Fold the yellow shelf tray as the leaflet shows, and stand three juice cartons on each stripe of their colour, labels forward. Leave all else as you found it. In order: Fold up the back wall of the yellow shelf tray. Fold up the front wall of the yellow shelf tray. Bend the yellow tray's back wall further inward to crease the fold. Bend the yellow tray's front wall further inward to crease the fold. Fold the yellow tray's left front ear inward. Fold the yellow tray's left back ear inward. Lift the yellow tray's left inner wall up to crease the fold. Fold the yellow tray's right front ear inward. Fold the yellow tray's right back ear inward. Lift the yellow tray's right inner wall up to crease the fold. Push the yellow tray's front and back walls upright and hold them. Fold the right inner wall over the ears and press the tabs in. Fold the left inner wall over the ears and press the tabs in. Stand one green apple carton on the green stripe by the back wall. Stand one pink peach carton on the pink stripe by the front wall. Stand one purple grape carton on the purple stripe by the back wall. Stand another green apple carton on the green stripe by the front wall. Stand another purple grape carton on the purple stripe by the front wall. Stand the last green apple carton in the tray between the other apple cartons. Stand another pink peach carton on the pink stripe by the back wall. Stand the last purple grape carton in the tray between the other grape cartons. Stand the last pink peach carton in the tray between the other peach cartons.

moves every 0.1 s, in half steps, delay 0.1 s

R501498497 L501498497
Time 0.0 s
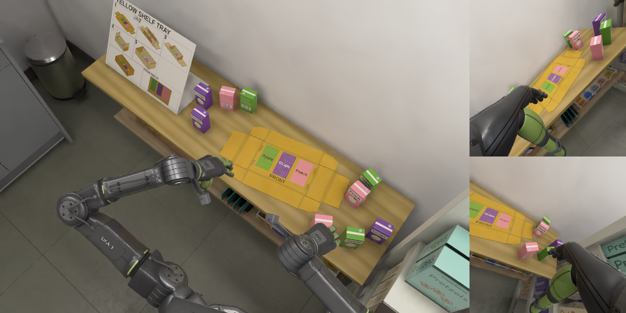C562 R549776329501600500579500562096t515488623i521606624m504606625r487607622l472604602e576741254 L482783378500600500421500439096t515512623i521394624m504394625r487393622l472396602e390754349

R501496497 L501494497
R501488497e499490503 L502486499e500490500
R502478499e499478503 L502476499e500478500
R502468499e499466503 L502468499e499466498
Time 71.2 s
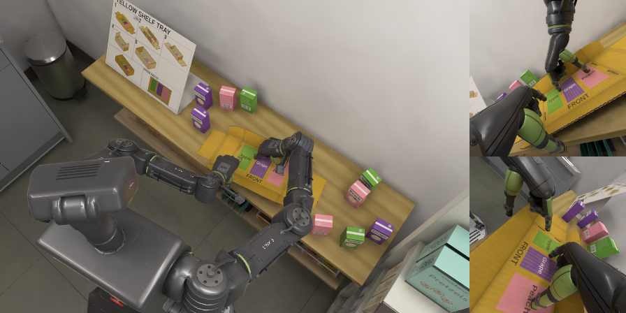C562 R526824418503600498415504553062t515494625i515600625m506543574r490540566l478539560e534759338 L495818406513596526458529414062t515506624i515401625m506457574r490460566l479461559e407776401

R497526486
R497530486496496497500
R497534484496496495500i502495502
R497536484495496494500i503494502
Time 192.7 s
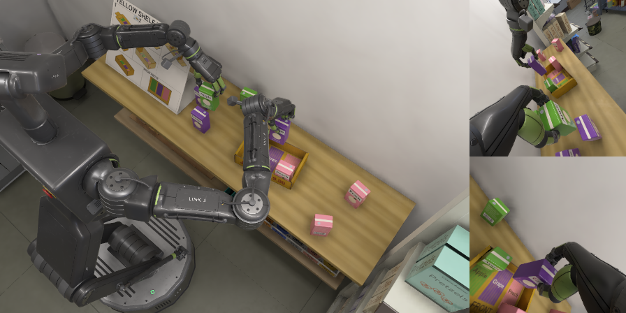C562 R534777429525596485551500586035t514520624i524570625m506570625r490543556l478541551e505733339 L474776464501600500414501551051t515487625i524421625m506421625r490457556l478458551e380740486

R496514502
R495534503
R493548504503498501500
R495552503
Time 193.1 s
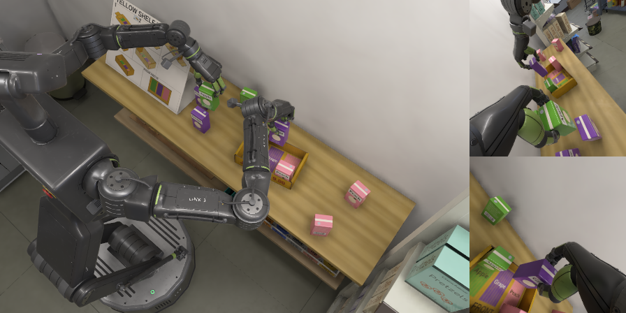C562 R534781430525596485551500586035t514520624i524570625m506570625r490543556l478541551e505735339 L474776464501600500414501551051t514487625i524421625m506421625r490457556l478458551e380740486

R496548500
R496542500
R497546504 L496496500
R500552509
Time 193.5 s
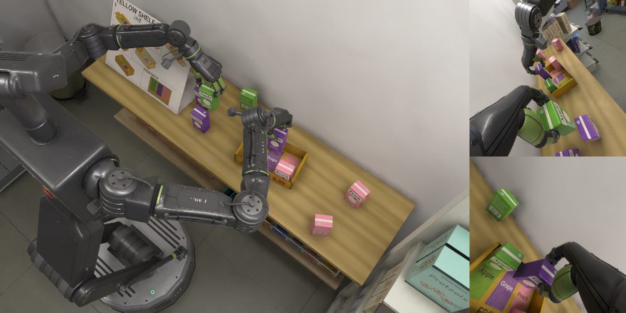C562 R534792430525596487550499586035t514520624i524570625m506570625r490543556l478541551e504739339 L474776464501600500414501551051t514487625i524421625m506421625r490457556l478458551e380740486

R502548508
R500540504
R498528501e499508512
R497516499 Lt501488498
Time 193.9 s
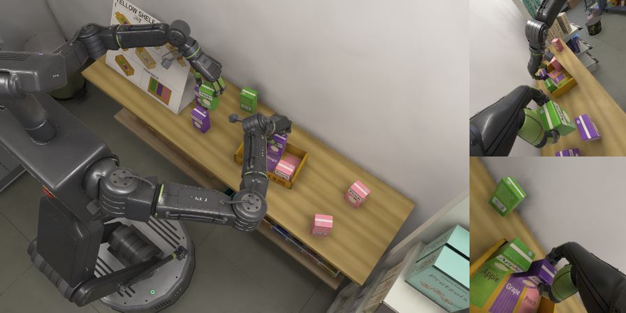C562 R534804432525596487550499587035t514520624i524570625m506570625r490543556l478541551e503744342 L474776464501600500414501551051t514487625i524421625m506421625r490457556l478458551e380740486

R497502499
R496498500
hold
hold
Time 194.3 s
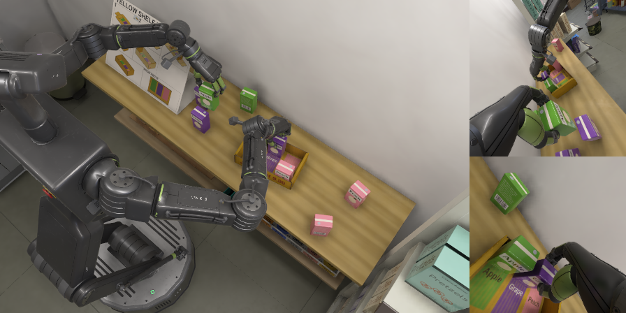C562 R534806432525596487550499586035t514520624i524570625m506570625r490543556l478541551e503744342 L474776464501600500414501551051t514486624i524421625m506421625r490457556l478458551e380740486

R497500499t501505499i500497499m500497499 L483492506500496500500
Rt501500500i500500501m500499500 L466484512500490500500
R496500500t500498500i500503500m500502500 L436476524500480500500
R496498500t500496500i500505500m500505500 L412472534500472500500
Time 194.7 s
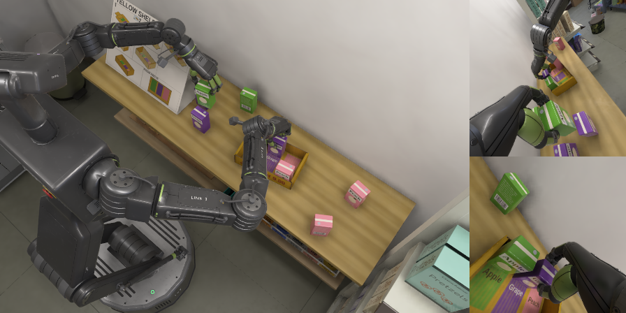C562 R534806432525596487550499587037t514519624i524571626m506570625r490543556l478541551e503745342 L470774466501600500412500547051t514486624i524421625m506421625r490457556l478458551e377740488

R497486499 L396474542498466501500e395486536
R496472500t500501500i500501500m500501500 L390480545498464501500e389486528
R491456504502512504500t500490500i500512500m500512500r500499502l500499501 L387490546500464500500e384492517
R483450511504526509500t501488500i500515500m500515500r500498506l501498505 L388502544500466500500e383498506
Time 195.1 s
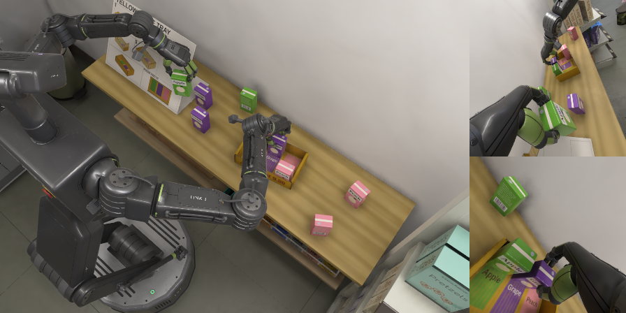C562 R534803432524596487551499586043t514517624i524575626m506575625r490543556l478541551e503744342 L447770476501600500402501522051t514486624i524421625m506421625r490457556l478458551e354737495

R464456526509542514500r500499504l501499504 L394518543498466501500e389500496
R444470541512554516500r500499507l501499506 L408528538498468501500
R440478551516560514500 L435528527501478502500
R443486557517560512500r500499505l501499504 L461522515501486502500
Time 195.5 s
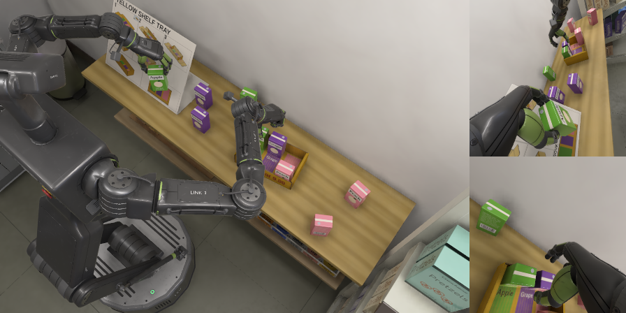C562 R525795439509599489577500564070t515505624i524589626m506589625r490541563l478539557e503743350 L426775485501600500400501497051t514487624i524421625m506421625r490457556l478458551e328738495

R449492560520562510500r500500502l500500502e481516589 L482512504
R454494565522562509500
R460494568523562506500
R466496572523562502500
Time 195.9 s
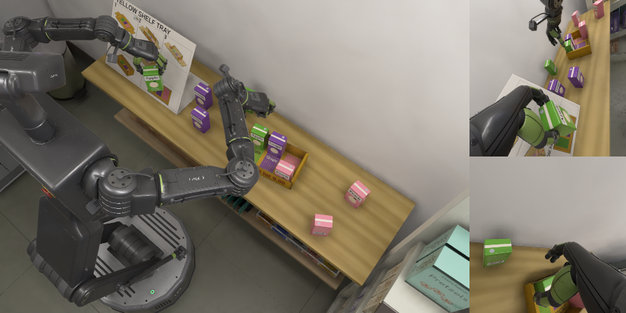C562 R514793454499600503598500522070t515504624i524589626m506589625r490540566l478539559e500747368 L423778486500600500400500493051t514486624i524421625m506421625r490457556l478458551e323738493

R473498573522562500500
R479498575523560498500 L499496498
R488498575522558494500 Lt502488499m500507498
R496498569519554493500
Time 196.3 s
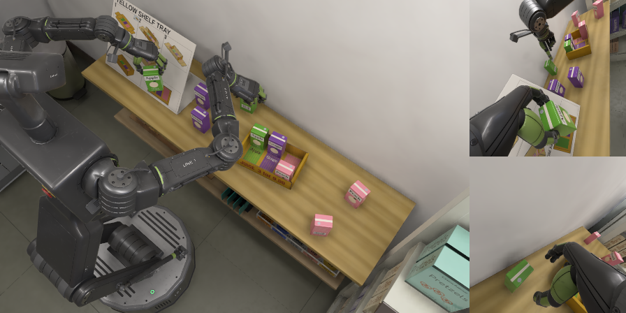C562 R509793472505598519597500476070t515504624i524589626m506589625r490540566l478539559e489751389 L423778486500600500400500493051t514486624i524421625m506421625r490457556l478458551e323738493

R500498549514540493500
R502496528511526495500
R504498509505512497500
hold
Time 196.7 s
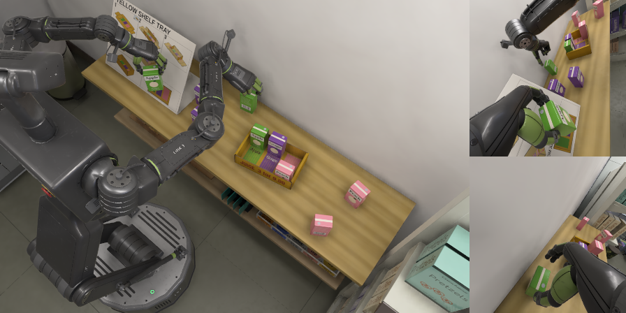C562 R509793482514596525587500451070t515504624i524589626m506589625r490540566l478539559e475749405 L422778487500600500400500493051t515487624i524421625m506421625r490457556l478458551e323738494

hold
hold
hold
hold
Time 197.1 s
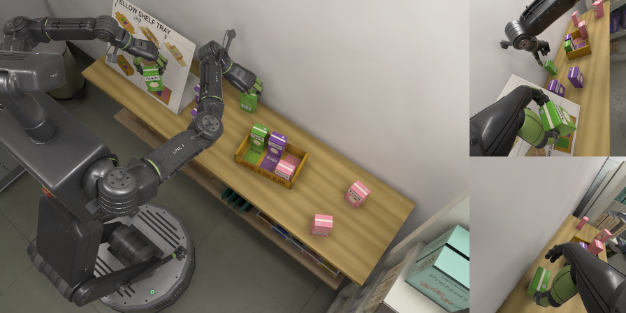C562 R509793482515596526587500450070t515504624i524589626m506589625r490540566l478539559e474748405 L423777486500600500400500494051t515487624i524421625m506421625r490457556l478458551e323738494

Lt499488499
R502496495
R504496494 L502496495
hold
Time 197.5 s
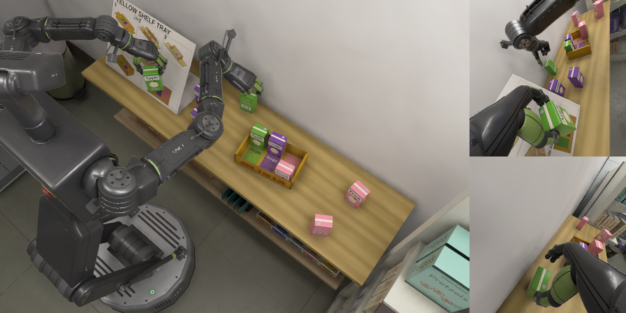C562 R510793482515596525587500450070t515504624i524589626m506589625r490540566l478539559e475749405 L423778486500600500400500493051t515487624i524421625m506421625r490457556l478458551e323738494

R500498496
hold
hold
R498518496e495502503
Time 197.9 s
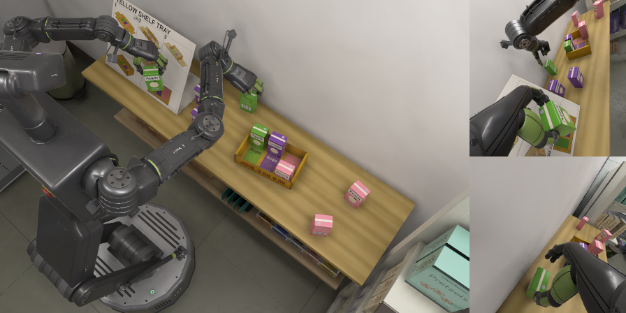C562 R510793482515596526587500450070t515504624i524589626m506589625r490540566l478539559e475749405 L423777486500600500400500494051t514487624i524421625m506421625r490457556l478458551e323738494

R498540496500498500500t500507500i500496500m500495500e492510502
R498548496
R498546496i500496500m500495500
R498536496t500505500i500496500m500495500
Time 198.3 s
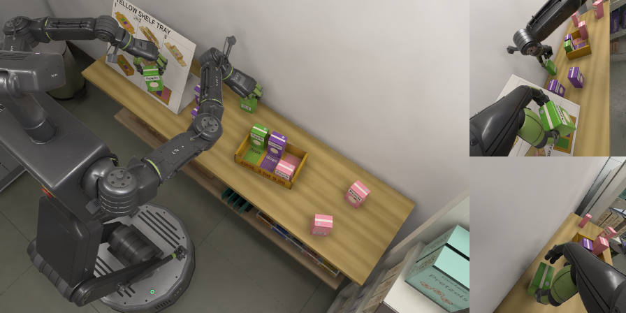C562 R509802482515596525587500451061t515510624i524586626m506585625r490540566l478539559e474751405 L423777486500600500400500494051t514487624i524421625m506421625r490457556l478458551e323738494

R500524496t500505500i500495500m500495500
Ri500495500m500495500
Rt500499500i500495500m500500501
R500498496t500501500i500499500m500499500
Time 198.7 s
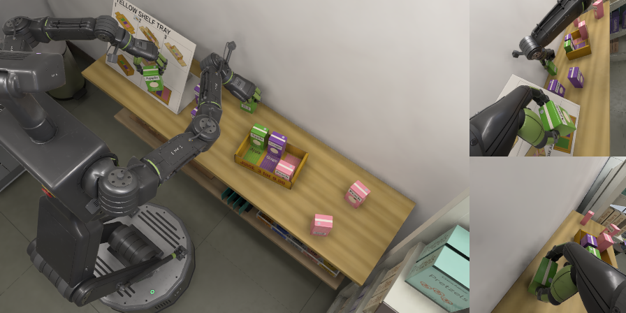C562 R509807482515596525587500451054t515513624i524581626m506581625r490540566l478539559e472753405 L423777486500600500400500494051t514487624i524421625m506421625r490457556l478458551e323738494

Rt500506500i500499500m500498499l501500499
Rt500511500i499497500m500495499r500500497l501500497
R498498496t500512499i499495499m500495499
Rm500494499r500500497
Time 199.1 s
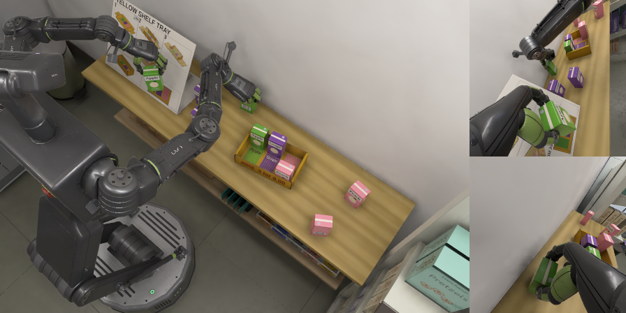C562 R509807482515596525587500451052t515514624i524581626m506581625r490541564l479539558e472753405 L423777486500600500400500494051t514487624i524421625m506421625r490457556l478458551e323738494

Rt500511499i500493500m500493499r500500497l501501498
R500496496i500493500l501501498
R500486496r500500497l500500498
R500474496500496500500r500500497l500500498
R498468487502480499500
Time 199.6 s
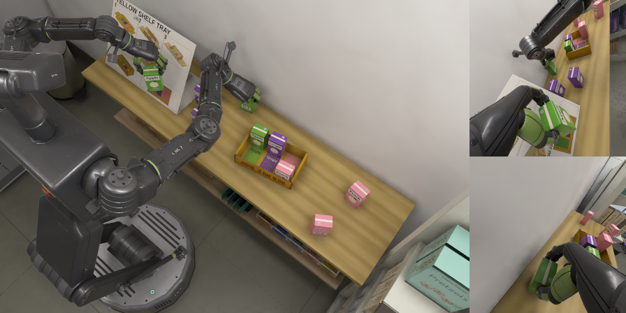C562 R509806481514596525587500451051t515514625i524580626m506580625r490540561l479540555e472753405 L423777486500600500400500494051t514487624i524421625m506421625r490457556l478458551e323738494

R493468472502460499500t501512498r500501497l500501498
R490472456501446502500 L502496495
R486472449501436502500e575500399 L504496494
R484476443500432500500r500501499l500501499e568492393 L514490491500504500500
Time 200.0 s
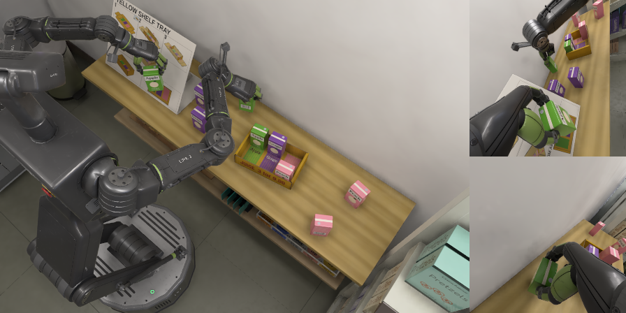C562 R508800477507595529597500476051t515514624i524580626m506580625r490541557l478541552e485755392 L423777486500600500400500493051t514487624i524421625m506421625r490457556l478458551e323738494

R483478442500432500500e556488395 L529484486500510500500
R484480443499432503500e546486398 L559476476500520500500
R484480445499430503500t502512499r499501499e538480399 L585470465500528500500
R486482444501430502500e529476404 L601470457500532500500
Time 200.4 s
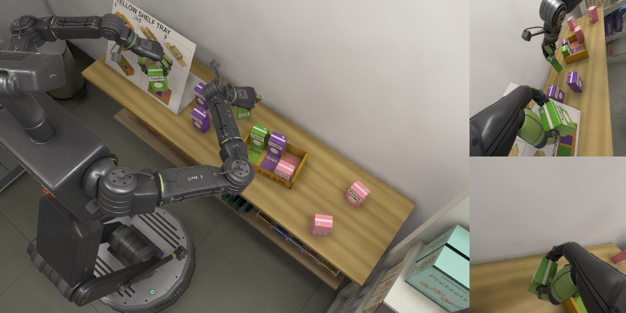C562 R504796466495596529598499521051t515514624i524580626m506580625r490542556l478542551e498753368 L427775484500600500400500499051t514487624i524421625m506421625r490457556l478458551e331738495

R488480444501430502500e522470409 L607476455502534499500
R485480443501430502500e515468417 L609486454502534499500
R486480444500432500500 L605498455502534499500
R486478444500432500500 L600514458501532497500
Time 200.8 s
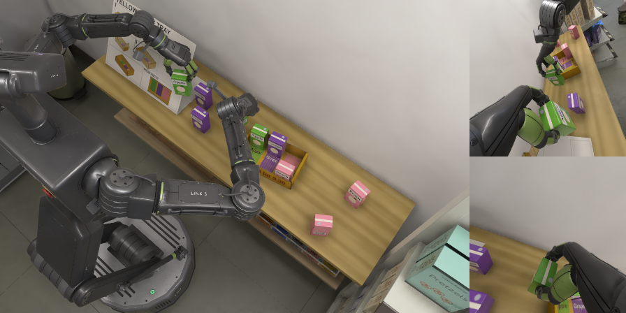C562 R500792452479596520569500572051t516514624i524580626m506580625r490543556l478542551e503747348 L453770474499600500404499527051t514487624i524421625m506421625r490457556l478458551e357737495

R487480446501430502500 L589528463499530498500
R490478447501430502500 L561526475500522500500
R492476446501432502500 L532520484502514499500
R492476446501432502500 L511510495501506497500
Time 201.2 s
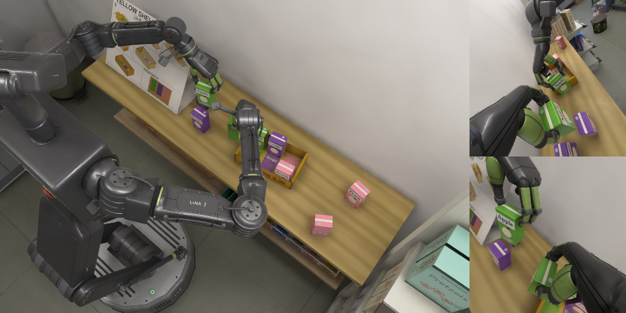C562 R497789439472596507524500597051t516514624i524580626m506580625r490543556l478542551e503741336 L473775466499600500412499548051t514487624i524421625m506421625r490457556l478458551e379739487

R492476448501430502500
R498474450501430502500
R507474450500430500500 Lt501487498i499504500m501506499
R522472458498430501500
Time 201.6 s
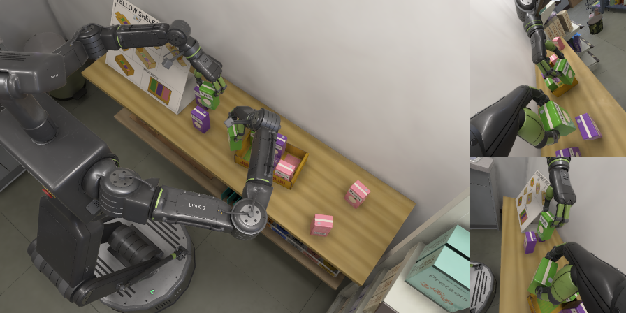C562 R496784427472596492472500596051t516514624i524580626m506580625r490543556l478542551e503741335 L475777465500600500413500550051t514487624i524421625m506421625r490457556l478458551e380740486

R532470471498430501500
R540474491498434501500e505486589
R541480507498438501500
R532484511498452501500
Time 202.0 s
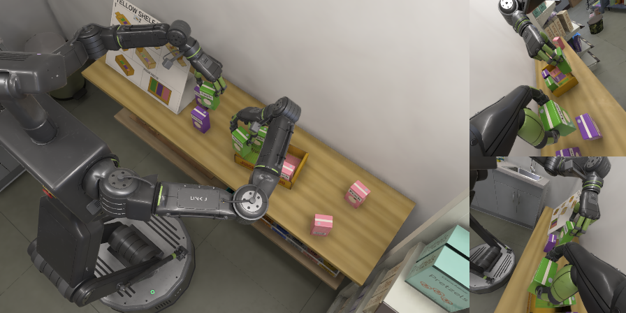C562 R504779420479596480429499570051t516514624i524580626m506580625r490543556l478542551e504739347 L475777465500600500413500550051t515486624i523420625m507421625r490457556l478458551e380740486

R518488509497470499500
R506492504499486498500t500512498
hold
hold
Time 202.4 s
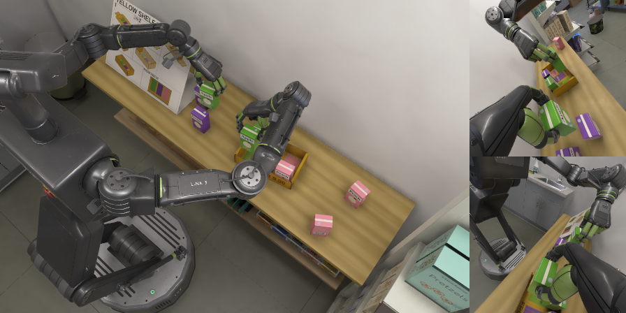C562 R510777422485596475413499550051t516514624i524580626m506580625r490543556l478542551e504737360 L475777465500600500413500550051t515486624i523420625m507421625r490457556l478458551e380740486

hold
hold
hold
hold
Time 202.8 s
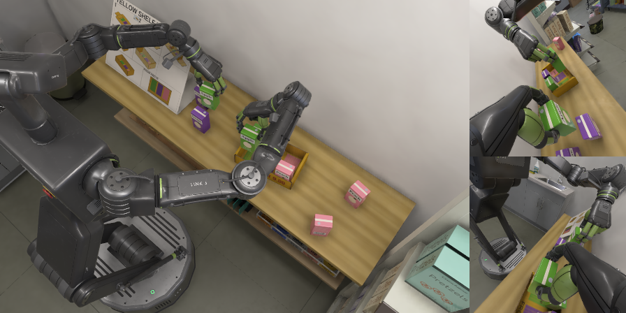C562 R510777422485596475413500550051t515514624i524580626m506580625r490543556l478542551e504737360 L475777465500600500413500550051t515486624i523420625m507421625r490457556l478458551e380740486

R496496500
R495496503 L494496501
hold
hold
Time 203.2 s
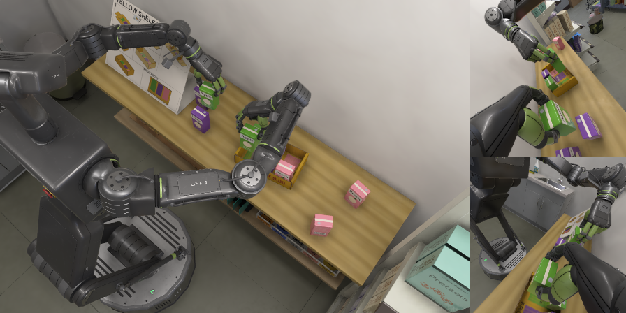C562 R509777422485596475413500550051t515514624i524580626m506580625r490543556l478542551e503737361 L474777465500600500413500550051t515486624i523420625m507421625r490457556l478458551e380740486

hold
R496516500498498501500
R496536502496498502500
R496548502496500502500
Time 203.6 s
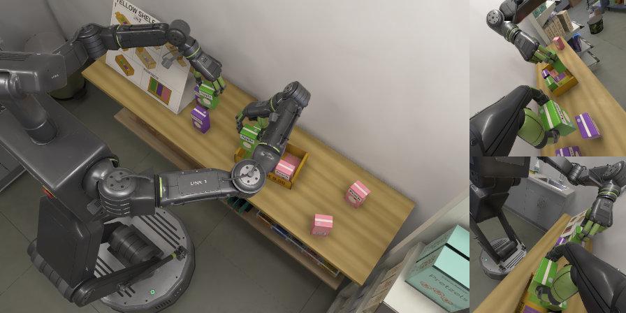C562 R509780422485595474413500549051t515514624i524580626m506580625r490543556l478542551e503738361 L474777465500600500413500550051t515486624i523420625m507421625r490457556l478458551e380740486

R496552502496500502500 Lt502488499i500505500m499508499
R496548500
R495542498499500498500
R491544495
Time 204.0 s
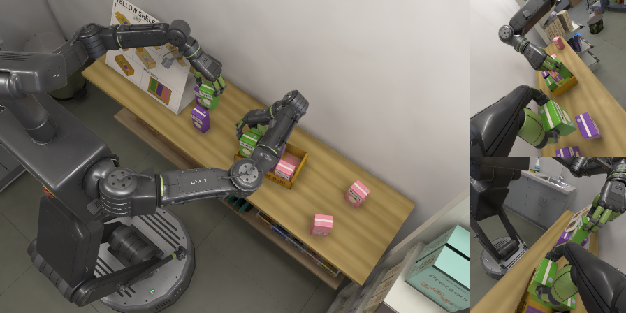C562 R509792423484595472413500549051t515514624i524580626m506580625r490543556l478542551e502743364 L474777465500600500413500550051t516486624i524420626m506421625r490457556l478458551e380740486

R488550493
R488550493e495518503
R489540496
R492528497 Lt499488498m500507498
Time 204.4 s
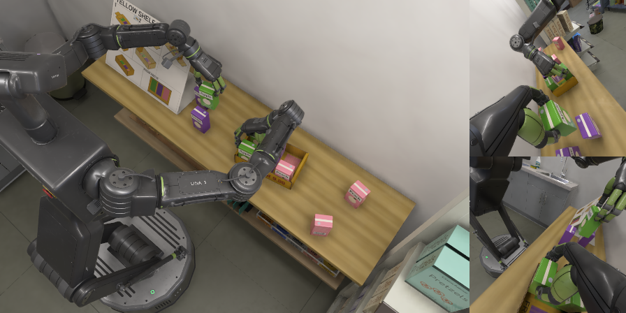C562 R508803421484595471413500549051t515514624i524580626m506580625r490543556l478542551e501747363 L474777465500600500413500550051t516486624i524420626m506421625r490457556l478458551e380740486

R495516498
R497504499
hold
hold
R497500499t501506500i500497500m500497500 L482494504500496500500
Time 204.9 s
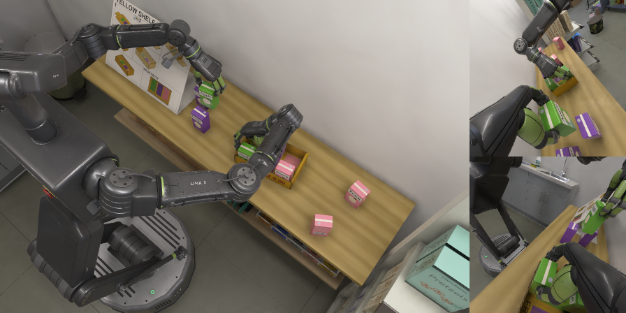C562 R507806421484595472413500549051t515514624i524580626m507580625r490543556l478542551e500749364 L474777465500600500413500550051t515486624i524421626m506421625r490457556l478458551e380740486

R497502499t501500500i500499500m500499500 L463488511500490500500
Rt500498500i500502500m500502500 L434482525500480500500e435490532
R495498498t499496500i500504500m500504500 L411478537500470500500
R495486498i500504500m500504500 L394476543499466498500
